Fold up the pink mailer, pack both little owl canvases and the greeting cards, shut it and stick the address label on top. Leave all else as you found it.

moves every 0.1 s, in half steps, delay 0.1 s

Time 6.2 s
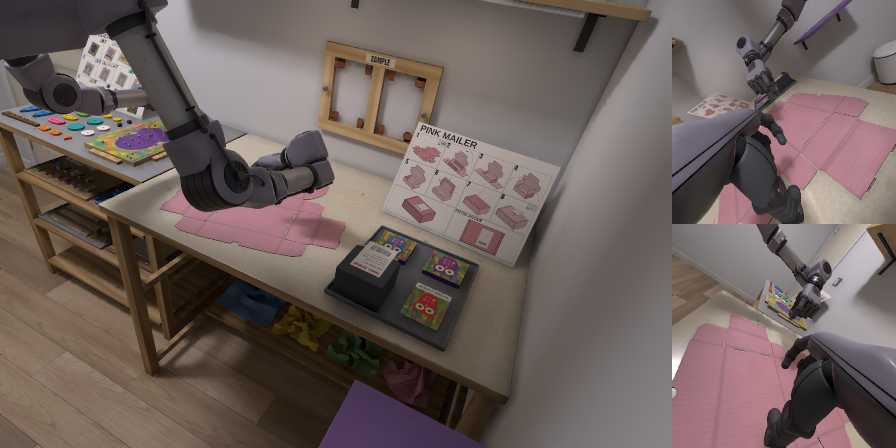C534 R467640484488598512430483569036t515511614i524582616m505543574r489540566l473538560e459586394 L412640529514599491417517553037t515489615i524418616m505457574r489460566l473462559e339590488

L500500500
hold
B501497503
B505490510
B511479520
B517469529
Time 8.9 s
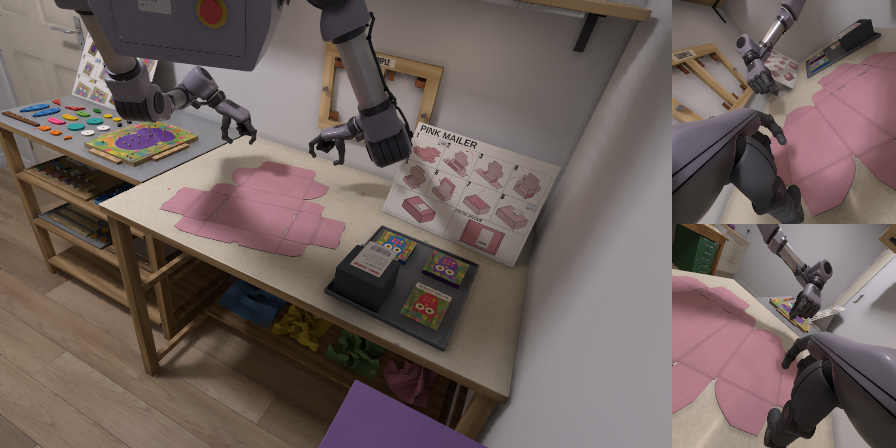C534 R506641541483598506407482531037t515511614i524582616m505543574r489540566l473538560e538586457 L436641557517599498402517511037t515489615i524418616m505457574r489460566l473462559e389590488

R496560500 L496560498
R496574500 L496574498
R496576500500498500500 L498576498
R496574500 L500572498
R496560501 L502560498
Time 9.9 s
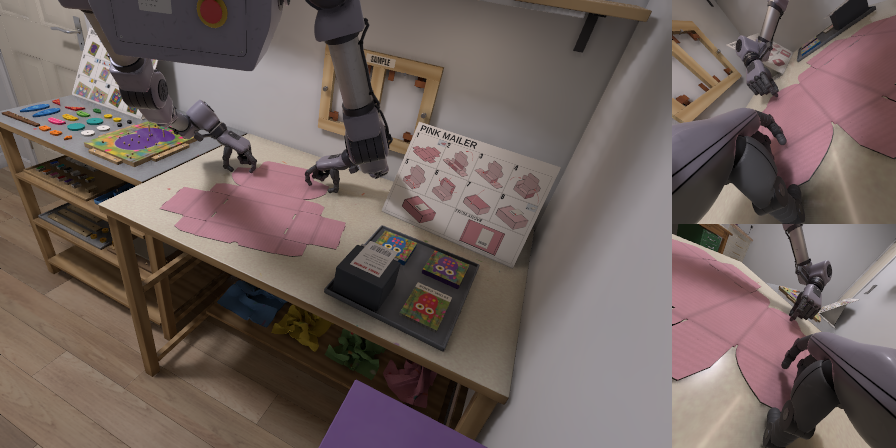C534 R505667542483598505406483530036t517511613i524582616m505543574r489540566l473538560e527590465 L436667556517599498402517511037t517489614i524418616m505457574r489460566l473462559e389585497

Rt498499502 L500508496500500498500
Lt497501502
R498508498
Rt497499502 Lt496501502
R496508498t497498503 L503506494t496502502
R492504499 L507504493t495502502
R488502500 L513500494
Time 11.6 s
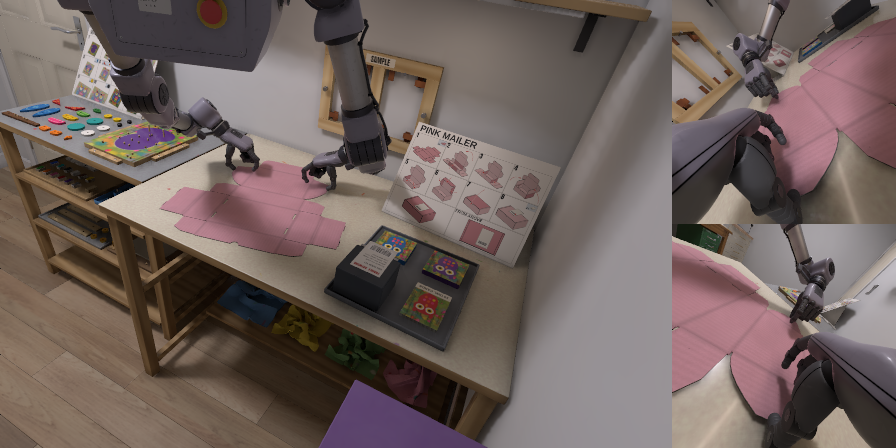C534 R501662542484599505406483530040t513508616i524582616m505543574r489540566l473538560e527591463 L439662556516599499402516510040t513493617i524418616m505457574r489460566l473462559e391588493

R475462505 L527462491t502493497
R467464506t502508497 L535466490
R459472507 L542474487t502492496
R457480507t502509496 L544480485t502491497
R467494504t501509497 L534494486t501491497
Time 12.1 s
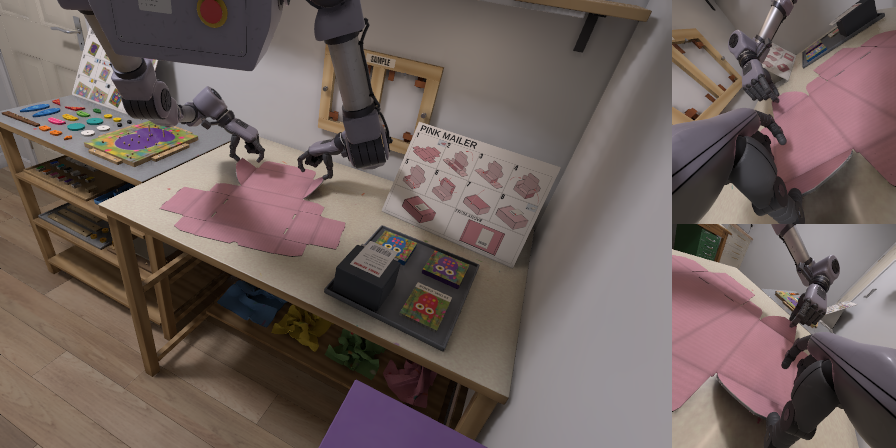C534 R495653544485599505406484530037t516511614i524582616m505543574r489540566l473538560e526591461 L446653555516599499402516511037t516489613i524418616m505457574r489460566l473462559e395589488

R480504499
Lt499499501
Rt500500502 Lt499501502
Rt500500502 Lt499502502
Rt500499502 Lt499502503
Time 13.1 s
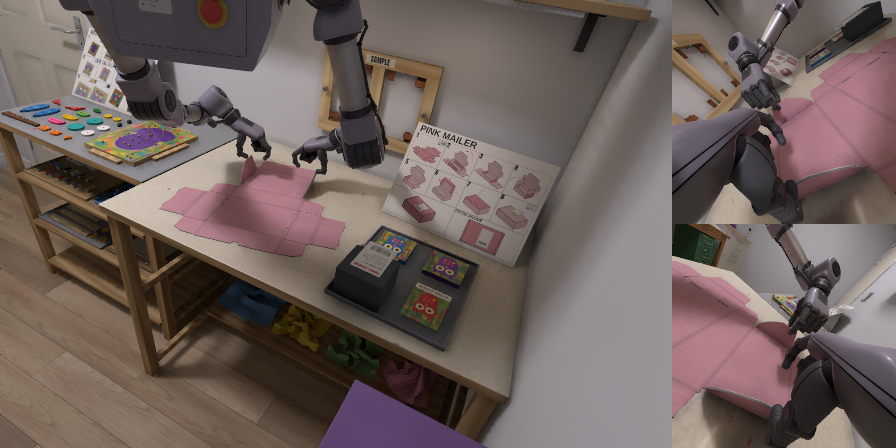C534 R491653545477597507407476529028t516518607i524578611m505543574r489540566l473538560e524592462 L450653554523597498403523511027t516481607i524422612m505457574r489460566l473462559e396589489

R466524500507502523500t499502502i500496499 L526524485497500475500t499500502i500503499
R470528498504500515500i500495500 L526526485498500486500
R473518505t500502500i500498499 L527516493t500496500i500505499m500500499r500500499l500500499
R481516506t500503499i500498499m500500498r500500498l500500498 L523516497t500496499m500500497r500500498l500500498
R486516502t500505499i500497499m500500497r500500497 L515516496t500496499r500500497l500500498
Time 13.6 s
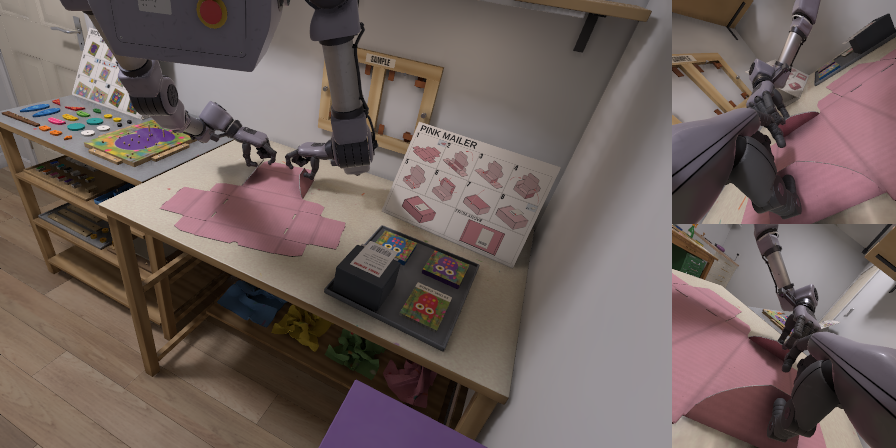C534 R484658546464593511412463529022t516521608i523573609m505543574r489540566l473538560e518593465 L457658552537593496408537510021t516479608i523428609m505457574r489460566l473462559e397586493

R492510501m500500497r500500497l500500498 Lt500501500i500499500m500500501r500500501l500500501
R500502500t501504500i500497500m500500497r500500497l500500498 L498500500i500498501
R519490496t500496501i500502501m500500503r500500503l500500502 L481490504t500503501
R535482492i500502501 L465482508
R546482490t499494502 L454482510
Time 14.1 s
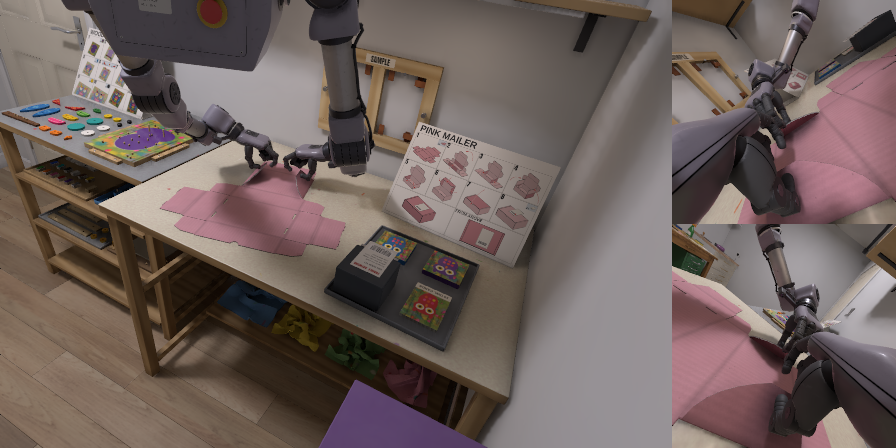C534 R486657545464593511412463529020t516522608i523571609m505543573r489540565l473538559e520593464 L454657552537593496408537510022t516479608i523428610m505457574r489460566l473462559e396587493

R552486488t500496501r500500501 L448488510t500501501
R560490487 L440492513500500498500
R560494487t500501500 L440494513t500499500
R537498493 L463496509
Rt500502499
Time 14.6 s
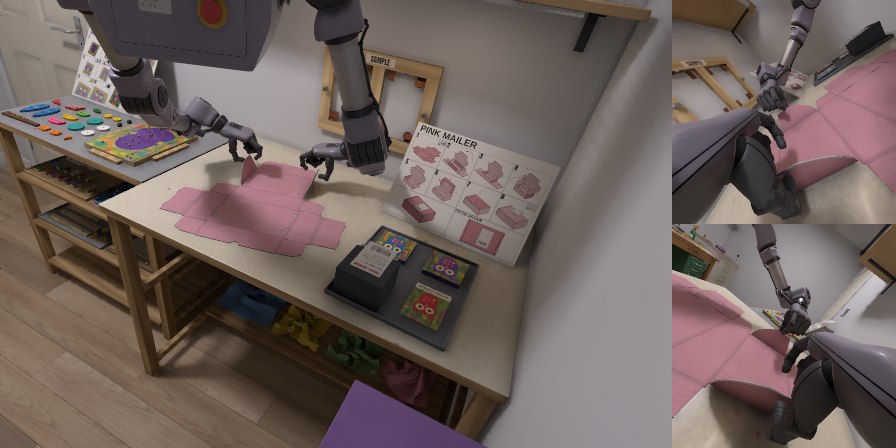C534 R499655542464593511412462529023t515520609i523571609m505544574r489540566l473538560e528590462 L441655555538593496408538510022t516480609i523428610m505457574r489460566l473462559e388588493

R502500500
hold
R501500494500500498500t500498500i500503500 L497500496500500502500t500502500i500498500
R501498476499500496500t500495500i501506500 L486496480499500506500t500506500i501494500
R504492452497498492500t500492505i501509505 L475494459501502510500t500509505i501491505
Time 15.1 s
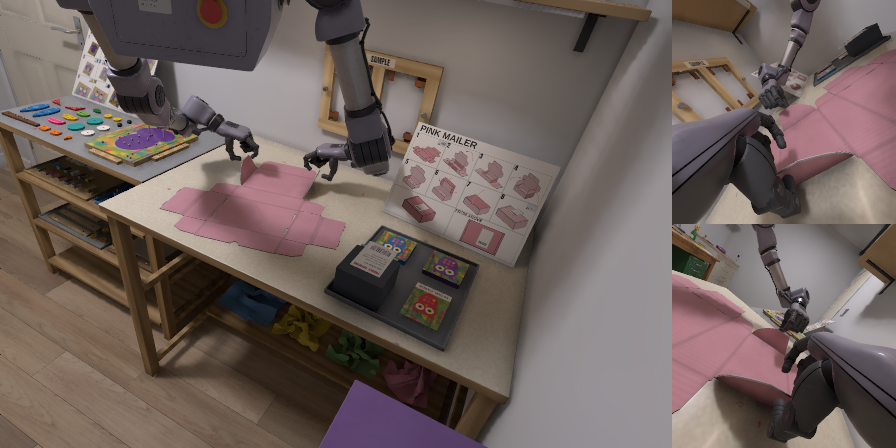C534 R500654541466593511411464529025t515518608i523574610m505544574r489540566l473538560e529590460 L440654554536593496407536510025t516481609i523426610m505457574r489460566l473462559e388589490

R507488424496498485500t500493505i500508506 L464490433502502514500i501492506
R507486408494496483500 L458486420502502516500
R508490400494496481500t500497503 L452488413502504518500t500502502
R508498406494496483500t500499502 L452498419502504518500
R505528430496498487500 L467528439500502514500
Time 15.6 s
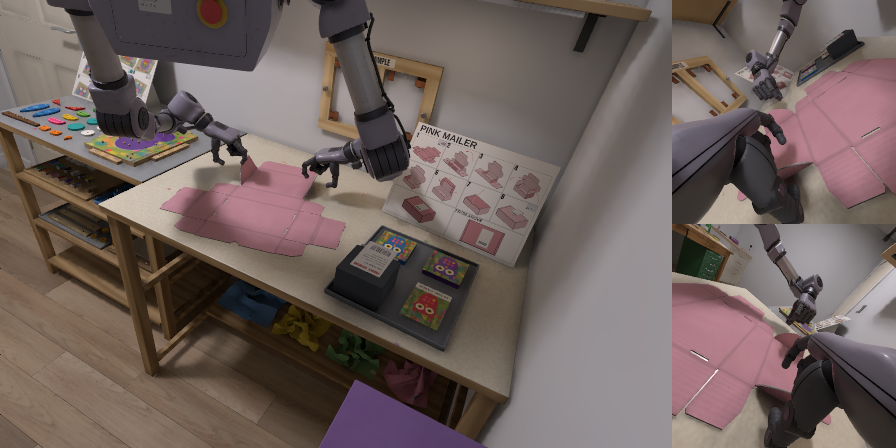C534 R502652520479598507406478527037t515511614i524582616m505544574r489540566l473538560e538585438 L429652536523597498403523513037t515489614i524417616m505457574r489460566l473462559e383596466

R501556462497500494500 L482556466501502508500
R498564488 L494564487500502504500
R496554498 L500554496
R498538502 L506538501
R496524501 L504524500
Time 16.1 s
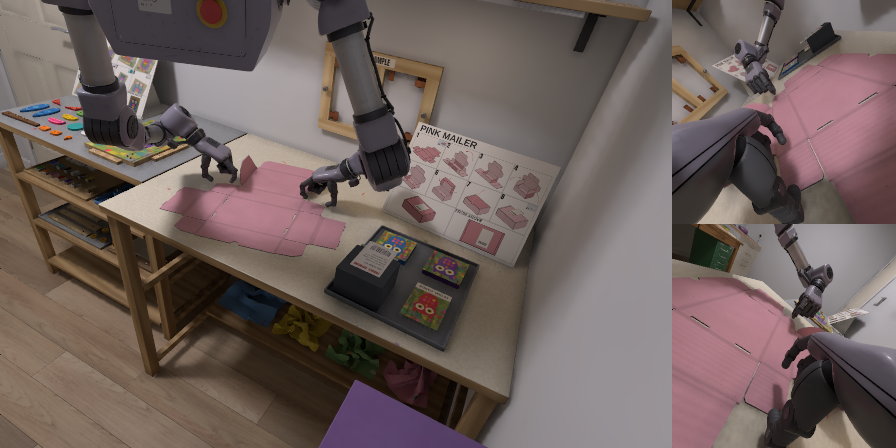C534 R502665513483598505406482528037t515511615i524582616m505544574r489540566l473538560e532587437 L426665529517598497403518514037t515489615i524417616m505457574r489460566l473462559e383596465

R492512503 L508512499
R488504502 L510504497
R486504502 L513504496
R486504502 L511504495
R487504504 L506504499
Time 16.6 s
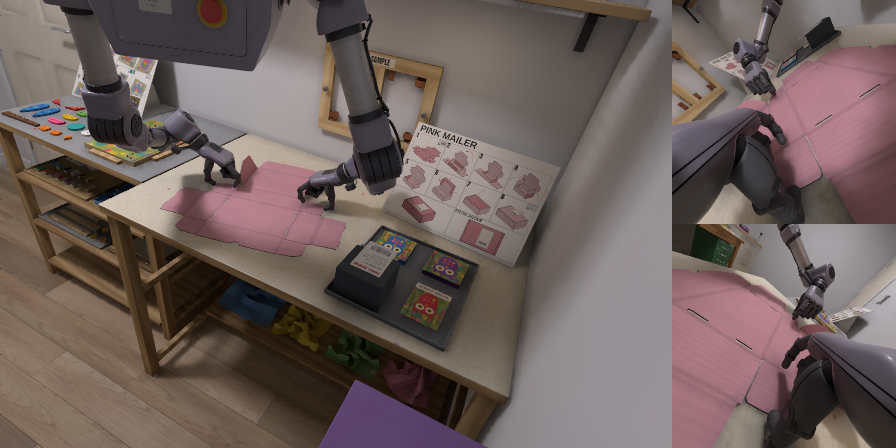C534 R500666513484599505405483527039t515509614i524582616m505544574r489540566l473538560e531588438 L428666529517599498402517514039t516491614i524417616m505457574r489460566l473462559e384596465

R485504508t500503500 L500504504
R478504517t500505500 L488504513t499497500
R469506524t499506500 L479504522
R460506531 L472504529t498497501
R457506535t499506499 L470504531
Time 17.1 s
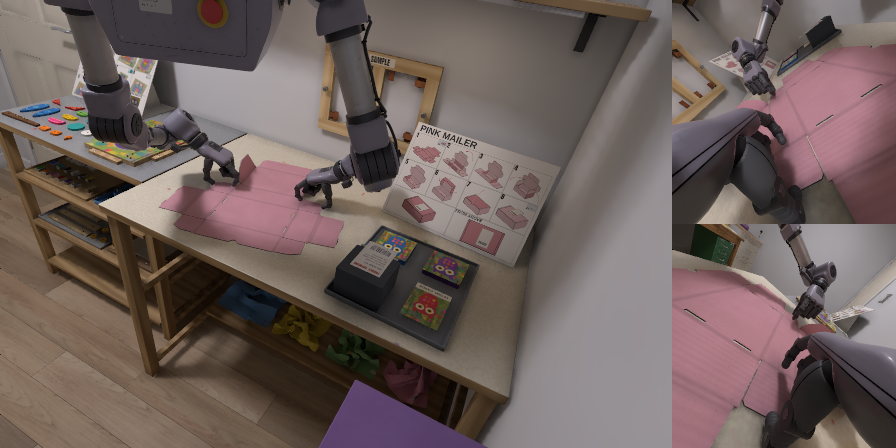C534 R496666518485599504405484528040t516508615i524582616m505544574r489540566l473538560e527590441 L424666533516599498402516514038t516490614i524417616m505457574r489460566l473462559e382595469

R453506536t499507499 L468504532t499497500
R451506540 L464504534t499496500
R451506538t499507499 L466504534
R455506535 L470504532
R460504529 L474504527t500495500
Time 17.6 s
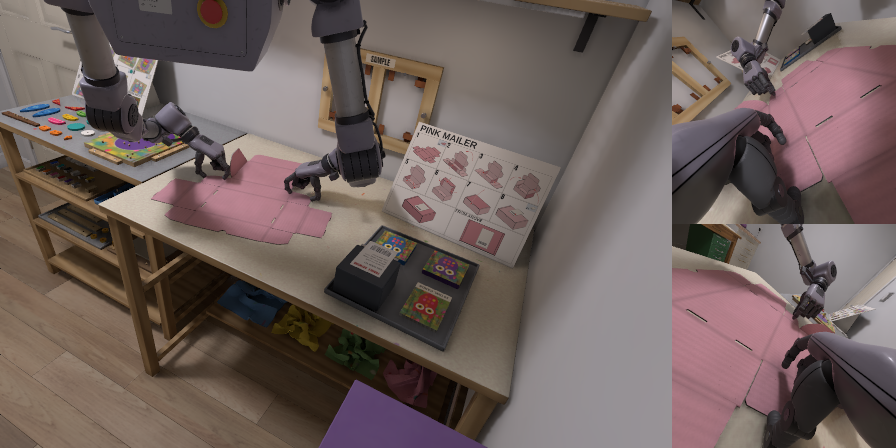C534 R488666526485599504405484528039t515509614i524582616m505544574r489540566l473538560e520593449 L416666542516599498402516514039t515491615i524417616m505457574r489460566l473462559e376593479

R465504524t500507499 L479506520
R473504519t501508499 L486506512t500494499
R480504512 L495506505
L500504502
Rt500509499
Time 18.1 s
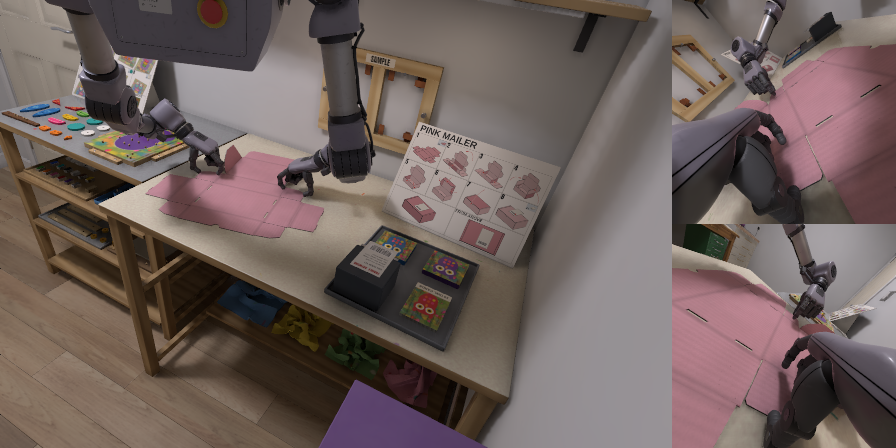C534 R483666531485599504405484528039t515509615i524582616m505544574r489540566l473538560e517594453 L411666546516599498402516514038t515490614i524417616m505457574r489460566l473462559e374591484

hold
L504504497
Rt500510499
hold
L504502497t500495500
R488498502t500511499 L504498497
R488492502 L506490497t500494500
R488482502 L508482497
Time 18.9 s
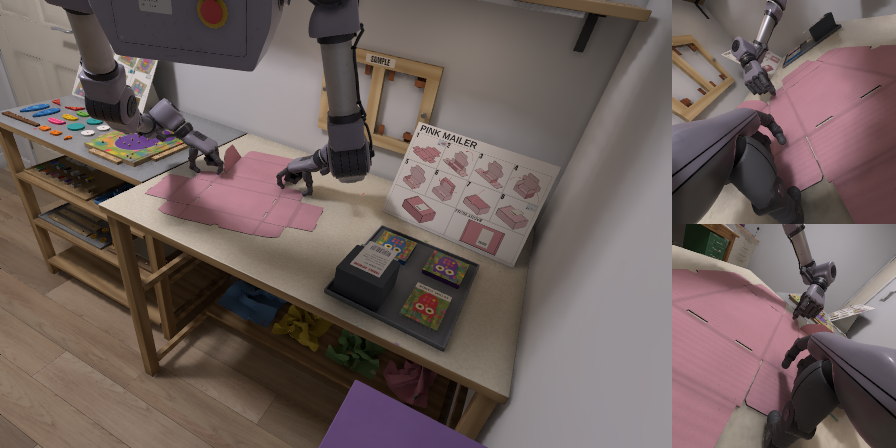C534 R482666531484599504405484527039t514509615i524582616m505544574r489540566l473538560e517595453 L410665546516599498402516514040t515492615i524417616m505457574r489460566l473462559e374591483

R490472503 L513474496
R483466504t502511498 L519468496t501491498
R477460505 L525462495t502490497
R469460506 L533460492t502489497
R461462507 L542464489
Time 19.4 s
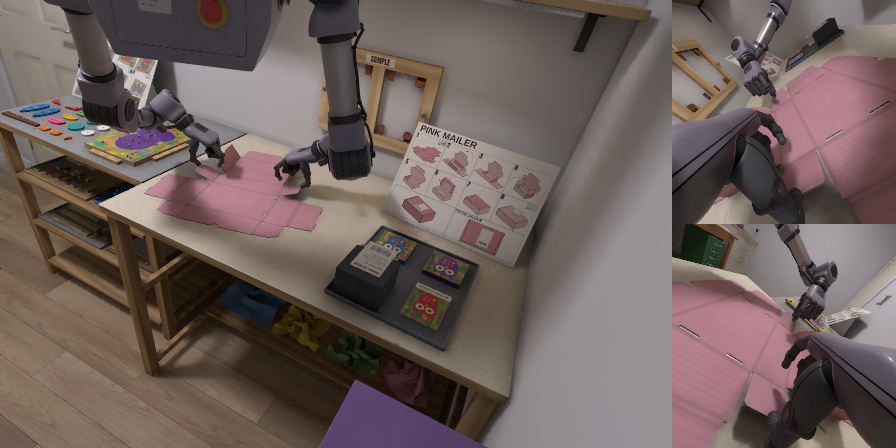C534 R479657532485599505405484527039t515509615i524582616m505544574r489540566l473538560e517594450 L413656546516599498402516514040t516492616i524417616m505457574r489460566l473462559e375592479

R453470508t501512497 L550472486t501489497
R453480508 L550482484t500489497
R467496504 L534498486t499492498
R486506498t500506501 L513508492t498496501
Rt499501503 Lt498500502
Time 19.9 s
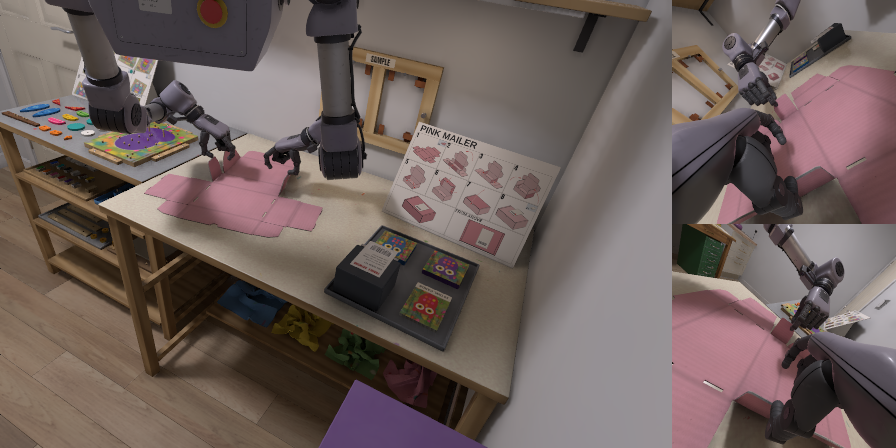C534 R471651534484599505405483527027t517521611i524582616m505544574r489540566l473538560e512595451 L421651545516599498402516514027t517479610i524417616m505457574r489460566l473462559e379594476

Rt499497504 Lt498504503
Rt498494504 Lt498506504
Rt498491504 Lt498508504
Rt498490504 Lt498509504
R496512498502498502500t499496498i500498497 L503510494500500496500t498504500i500502498
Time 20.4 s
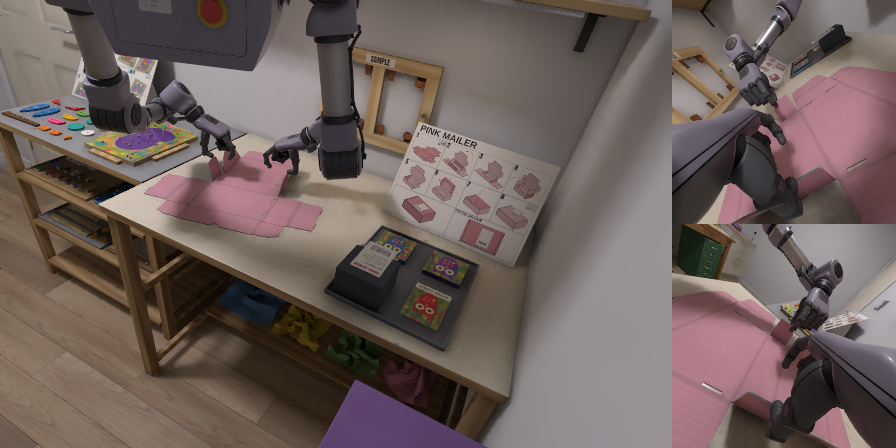C534 R472650534484599505405483527034t516513613i524582615m505544574r489540566l473538560e512595451 L421650545516599498402517514034t516486612i524418616m505457574r489460566l473462559e379594476

R486516498504498515500t499503496i499494494 L513514492498500486500t499496497i500506494
R474518501507500527500t499509497i499492495 L526518489495500473500t499490497i499508494
R467520504508502529500t499510500i499491498 L536522488496500469500t500490500i499509497
R463524503509500525500t499503502i499493500 L538524487495500473500t499497502i499510499
R461524505506500517500t500498502i500495500 L536522488498500482500t500504501i500505500
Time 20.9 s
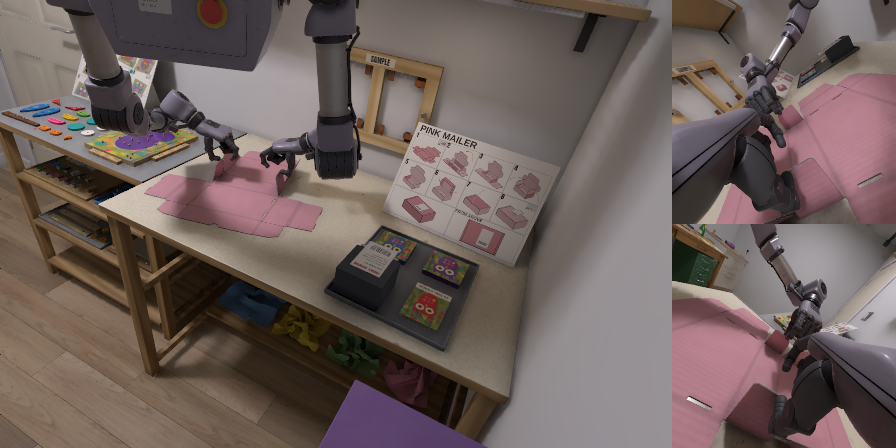C534 R463654535465593510410464525018t515524608i523570610m505544574r489540566l473538560e508596452 L429654542535593494408536513017t515476608i523431610m505457574r489460566l473462559e381594478

R467520508t500497500i500498499 L533520494t500504500i500500499
R473524507t500500499i500497498m500500498r500500498l500500499 L529524496500500498500t500499499i500502498m500500499r500500499l500500499
R479528503t500502499i500496498l500500498 L523526495i500502499m500500498r500500498l500500498
R485528504t501504499i500496499m500500497r500500498l500500498 L514528498t500495499i499504499m500500497r500500498
R490528501t500505499i499496499r500500498l500500498 L508528497t501495499i500504499r500499498l500500498
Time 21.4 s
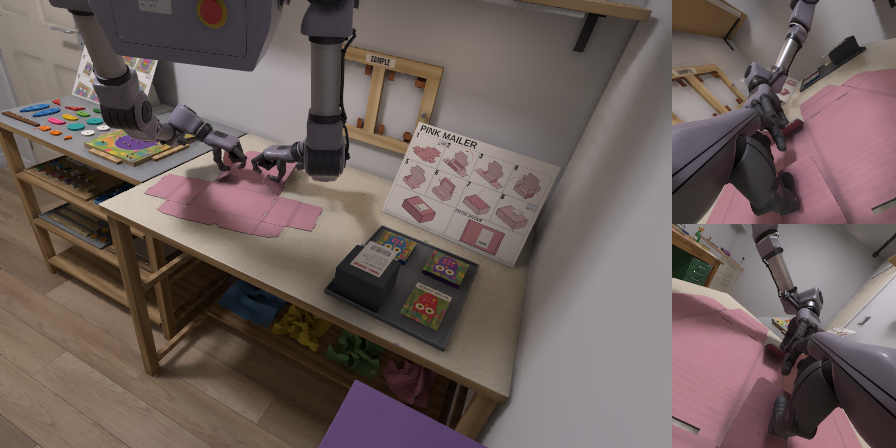C534 R458660536464593510411463525015t516524607i523565608m505544572r489540564l473538558e503597456 L435660541537593495408538513016t515476607i523434608m505456572r489460564l473462558e385593480

R494528501t500505499i499496499m500500498r500500498 L506528499t501495499i500505499m500500498r500499498
R496524500t500505499i500496499m500500498r500501498l500501498 L502522498t500495499i499504499m500500498r500499498l500499498
R504500499t500499501i500504502m500500503r500500503l500500503 L496500500t500495499i500504499m500500498r500500498
R512474498t499497502m500500504 L488474502t499503502i500495502m500500504r500501504l500500503
R527460493t499496503 L473460505t499506503l500501504
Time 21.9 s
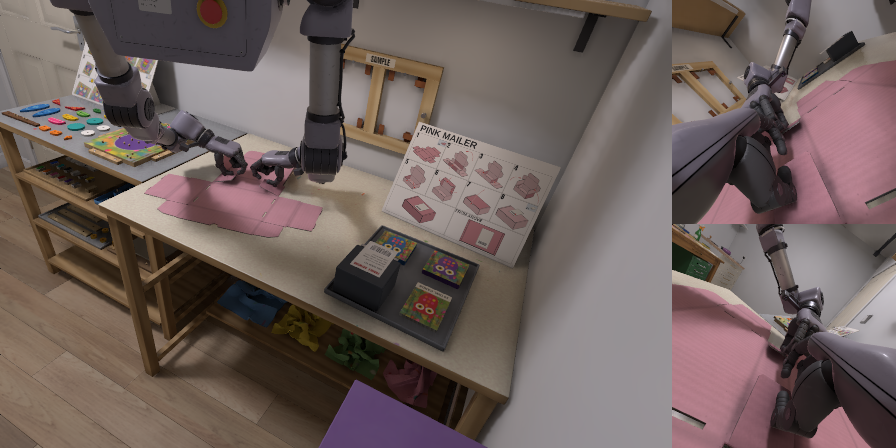C534 R459660536464593511411463525013t515527608i523566609m505543574r489540565l473538559e503597456 L434660541537593495408537513009t516471607i522436608m505457572r489460564l473462558e385593481

R541460491t500497502 L459458509t499507503
R554468489t500498501 L446470511
R562478488t500499500 L438480514t501500500
R564486486t500501499 L435486516t501498499
R560490485 L440488515
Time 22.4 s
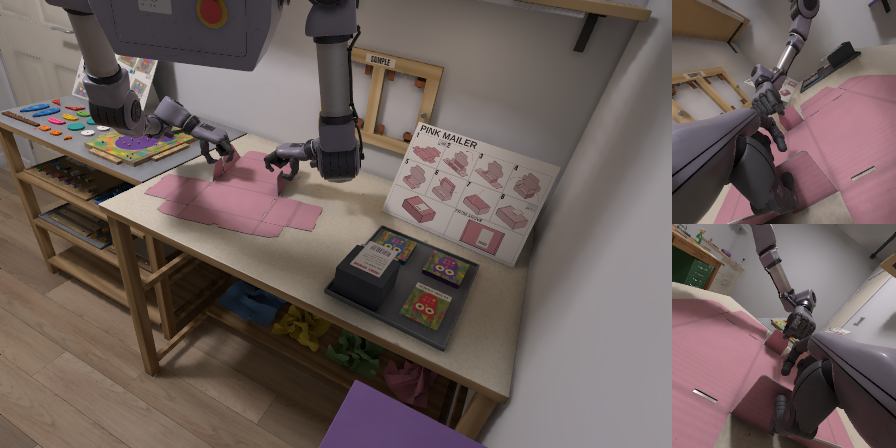C534 R472654533464593510411463525015t515525609i523567609m505544574r489540566l473538560e514595451 L420654544537593495408537513015t516475609i523433609m505456574r489460566l473462559e376592480

R537494493 L465494508
L486498502
hold
hold
hold
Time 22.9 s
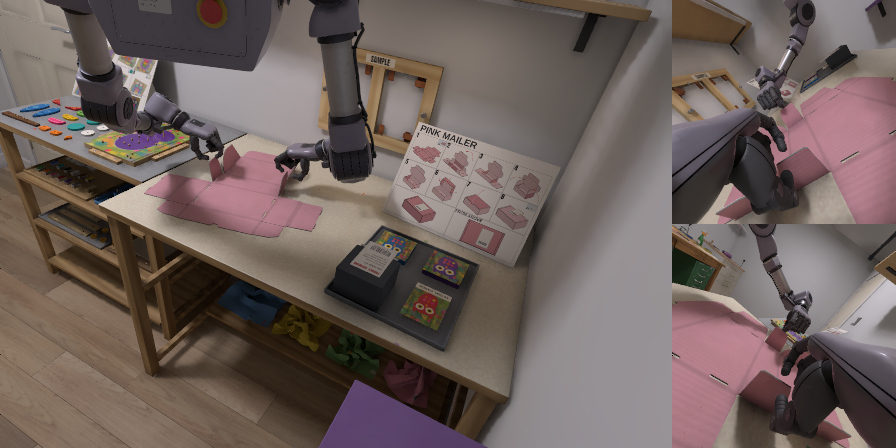C534 R477653532464593510411463525014t515526608i523567609m505544574r489540566l473538560e518594450 L416653545537593495408537513014t516474608i523433609m505456574r489460566l473462559e373592481

hold
R512496485498500498500t500496500i500504500 L483496492500500504500t500504500i501496501
R528492469497502494500t500492501i501507500 L464492483501498506500t500508502i501492501
R542492451497502490500t500490500i501510500 L443492473501498510500t500511502i501490501
R550492440498502488500t500489505i501510505 L432492467500498512500t500511505i501489505
R551498430496502487500t500492506i501508507 L424498460502498514500t500508505i501492506
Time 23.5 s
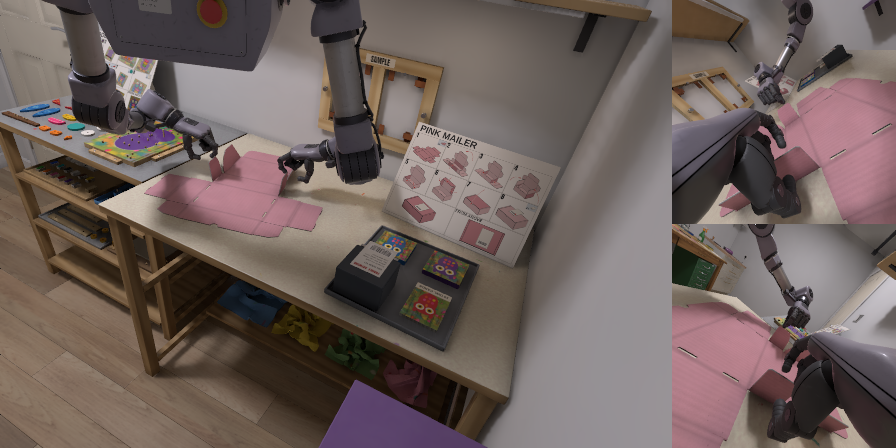C534 R484651525469595509409468527027t515517609i524576610m505544574r489540566l473538560e526591441 L407651541532595496406532512028t516483610i524424610m505456574r489460566l473462559e366592474

R547508427496502487500i500505505 L427508453502498512500
R542518423496502487500 L428518447500498512500
R538526424495502489500 L432526447500498512500
R529536431497502492500 L444536451501498510500
R523546444499502492500 L457546458501498508500
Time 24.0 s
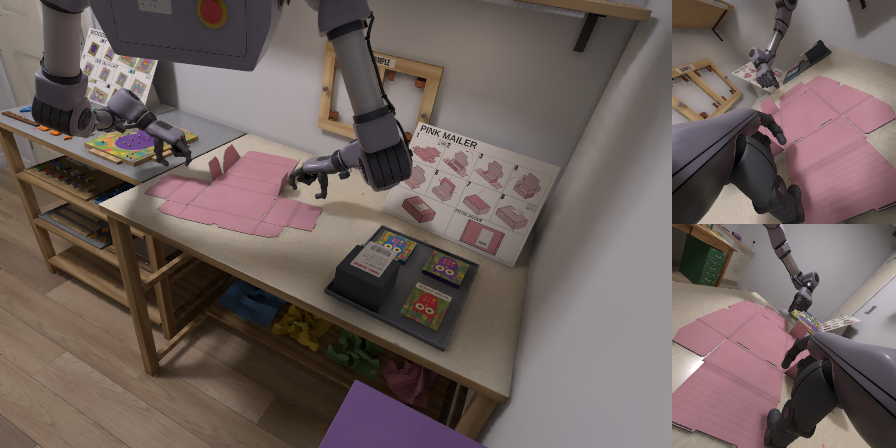C534 R496655505480598506407479530037t515511615i524582616m505544574r489540566l473538560e535583426 L388655528521598498403521511037t516489615i524418616m505456574r489460566l473462559e354591460

R513548463499500494500 L473548472501500506500
R504544480 L486544484
R501534494 L497534496
R498522498 L502522498
R494510501 L508510499
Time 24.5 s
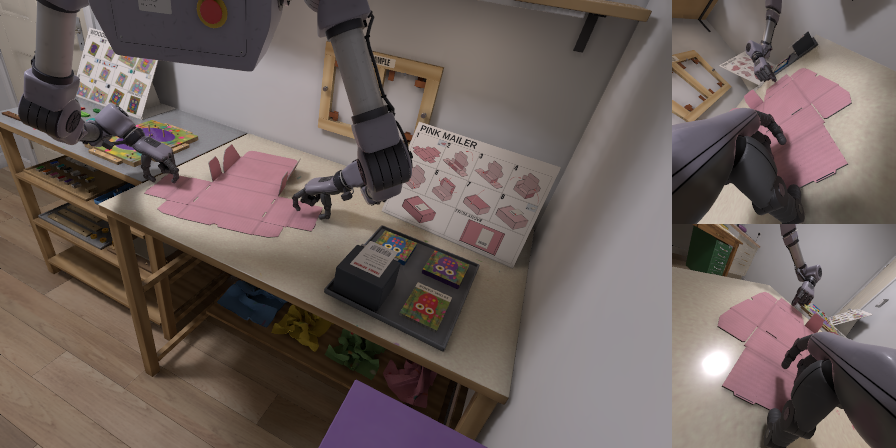C534 R498666498483598506406482530037t515511615i524582616m505544574r489540566l473538560e531584424 L383666523518598498402518511037t516489615i524418616m505456574r489460566l473462559e354591460

R490504503 L510504497
R486504502 L513504496t499500500
R486504502 L513504496
L511504495t499499500
hold
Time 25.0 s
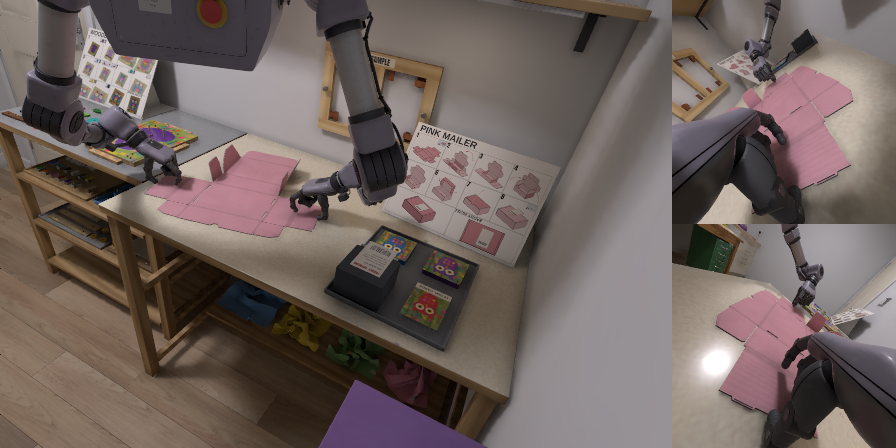C534 R496666499484599505406483530039t515509614i524582616m505544574r489540566l473538560e530584424 L385666523517599498402517511039t515491615i524418616m505456574r489460566l473462559e355592459

R494498499 L506498497
R494490499t500503500 L508490497t500497500
R494482501 L508482497
R492474503t501504499 L508474497t500496499
R485464504t501505499 L515466496t500495499
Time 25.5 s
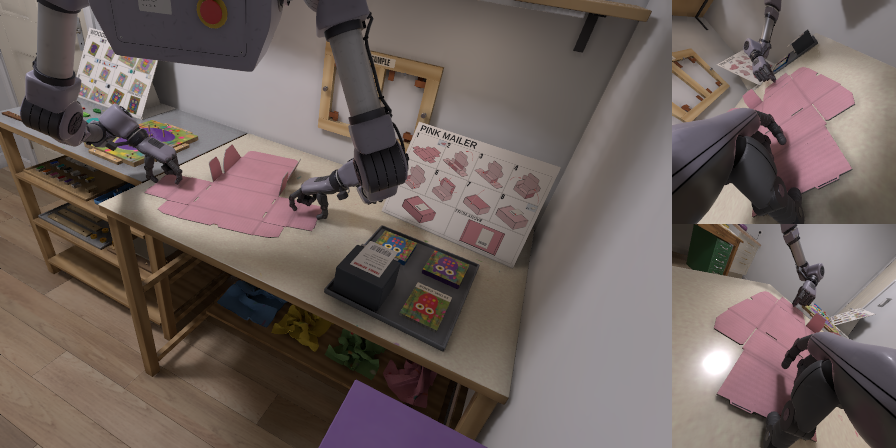C534 R495663499484599505406483530040t515508616i524582616m505544574r489540566l473538560e531584423 L385663522517599498402517511040t515492616i524418616m505456574r489460566l473462559e354591457

R479458505t501506498 L521458495t501494498
R471456506t500507498 L531458494
R465462508t500508497 L537462493t501493497
R456468511t501509497 L544470487t501492497
R454476510 L546478488t500491497
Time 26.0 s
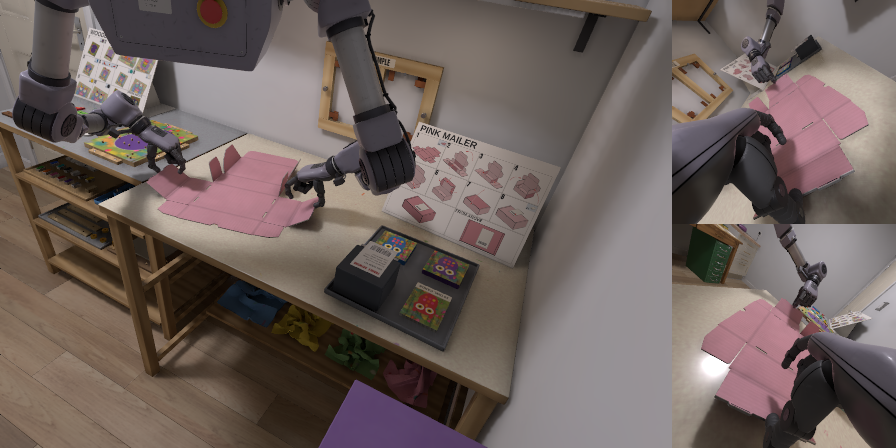C534 R490653500485599505406484530041t515507615i524582616m505544574r489540566l473538560e532582421 L391652521516599499402516511040t515492615i524418616m505456574r489460566l473462559e354591453

R463488507t501510497 L535492490
Rt500506498 L517504494
hold
Rt499499502 Lt499501502
Rt499499503
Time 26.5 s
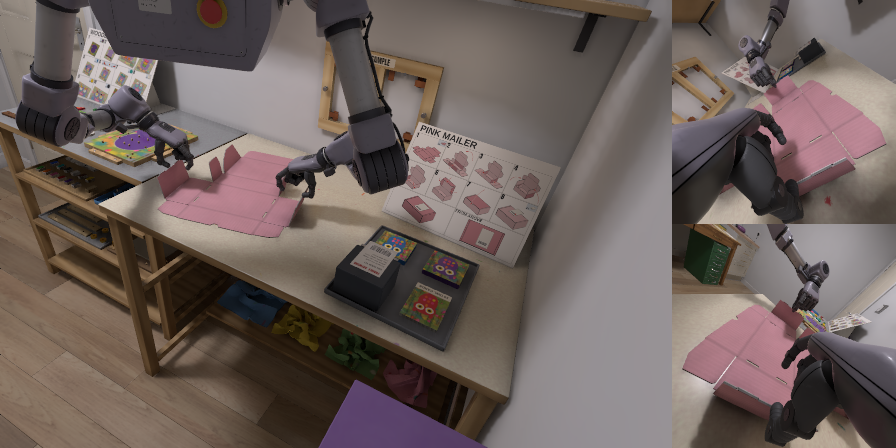C534 R485650501484599505406483530033t516515611i524582616m505544574r489540566l473538560e530583421 L395650521516599498402517511034t516486612i524418616m505456574r489460566l473462559e357592452

Rt499498503 L502506496t499500503
Rt499499503 Lt499500503
R496506501 L504506497
R483508504504502513500t499500503 L517508494498500486500t499499503
R467510506509502525500t499501503 L533510490497500473500
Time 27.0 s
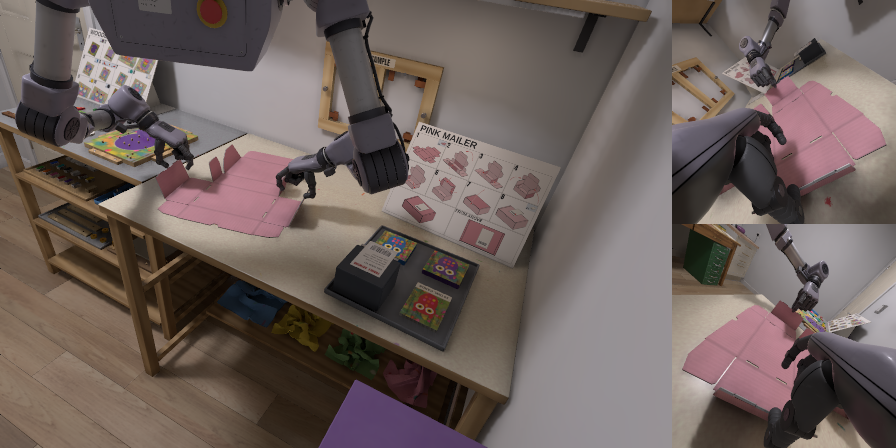C534 R485650501483598505406483530037t516511613i524582616m505544574r489540566l473538560e529583421 L396650520517599498402517511038t515490613i524418616m505456574r489460566l473462559e357592452

R459516507510500530500t498501504 L542516487496500469500
R461522505509500527500 L546522486496500471500t498500504
R463524505506500519500t497490505 L542526487497500479500t497508505
R467526506t496484505 L536526488t497514505
R467518508t498491501 L531520492t499507501
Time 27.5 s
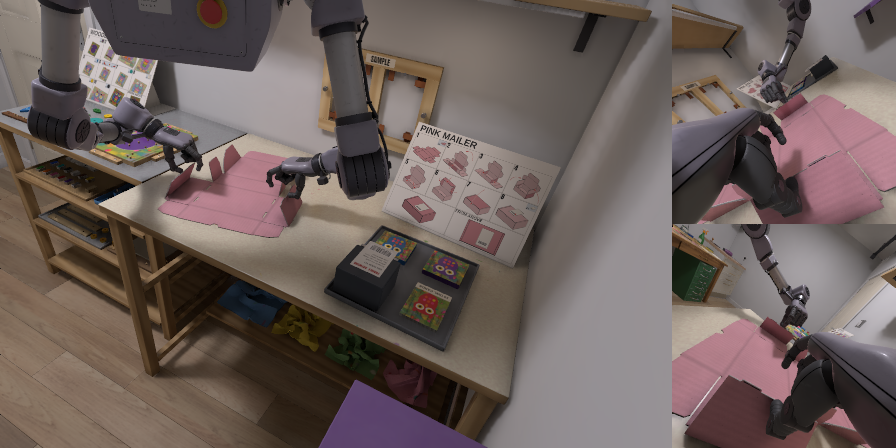C534 R474653503465593511412463529037t514511617i524582616m505544574r489540566l473538560e519588422 L407653518536593496407537510037t514489617i524418616m505456574r489460566l473462559e364595452

R475516507 L527518493t500504500
R486512502t500498499 L517512496t500502499
R496504500t501500499 L504504499t500500499
R517490496t501501499 L481490504t501498499
R539478491t502502499 L461476507t501498499
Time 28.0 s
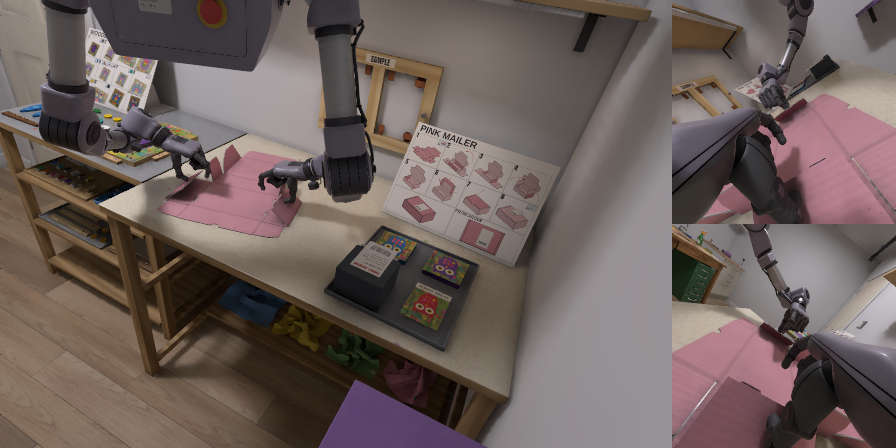C534 R471655504464593511412463529041t514507616i524582616m505544574r489540566l473538560e516589423 L410655517537593496408537510041t514493616i524418616m505456574r489460566l473462559e366595452

R554476489t502503499 L448474512t501498499
R560480485t502503499 L442480513t501498499
R564480486t501503499 L434482516t501498499
R566480486 L434480516
R545486492 L452484510
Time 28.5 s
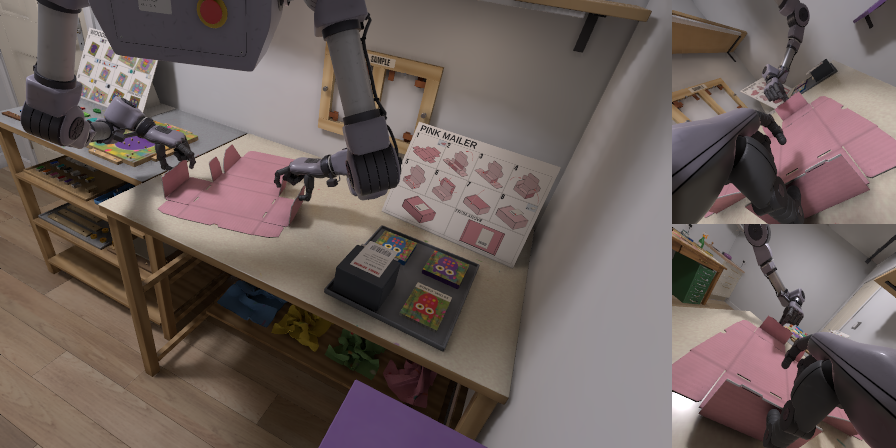C534 R486649501464593511412462529037t516511614i524582616m505544574r489540566l473538560e532582420 L395649520537593496408537510037t515490614i524418616m505456574r489460566l473462559e354591455

R517496496t499500500
L498500500
hold
hold
R500500500t500498502i500502502m500500503
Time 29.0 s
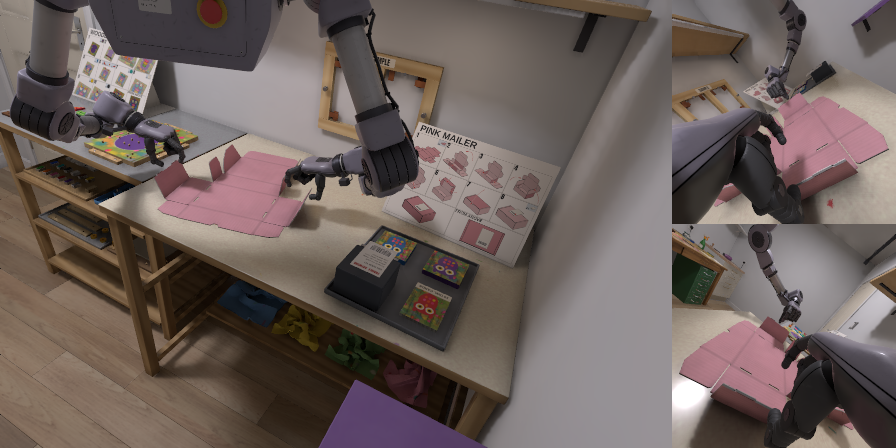C534 R490648500464593511412462529037t515511614i524582616m505544574r489540566l473538560e534581420 L391648521537593496408537510037t515489614i524418616m505456574r489460566l473462559e352591455

Rt500493507i501510507m500502519
Rt500484509i501517509m500522541
Rt500482506i502518505m500547545
Rt500485501i501508501m500551528
Ri500504500m500539509
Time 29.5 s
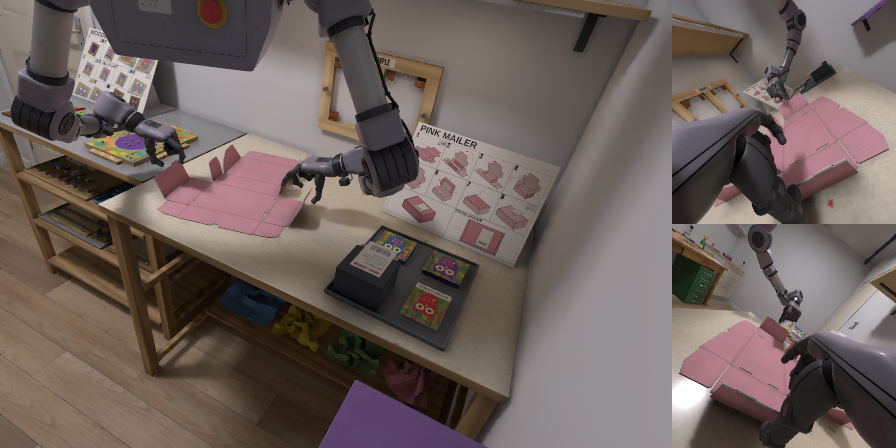C534 R490648500464593511412462529082t515493624i526603625m505576623r489540566l473538560e534581420 L391648521537593496408537510037t515489614i524418616m505456574r489460566l473462559e352591455

Ri500502499m500521500
Rt500499500
Ri500501500
hold
hold
